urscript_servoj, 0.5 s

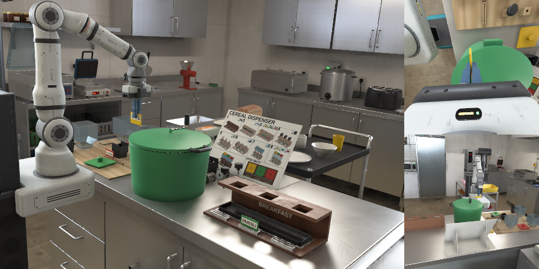R joints 11 -7 126 -1 62 80, 381 -62 293, -1 -1 -100, 100 -1 -1, 3. Torso joints 589. Base. Camera -625 -1393 641, 70 67 -25, 70 -72 5
servoj([0.1863, -0.1306, 2.2022, -0.0088, 1.0776, 1.3948])
rq_move(249)
set_torso([0.589])
set_base([0.000, 0.000, 0.0000])

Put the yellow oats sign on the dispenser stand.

servoj([0.5793, -0.0448, 2.0856, -0.0126, 1.0988, 1.0003])
rq_move(255)
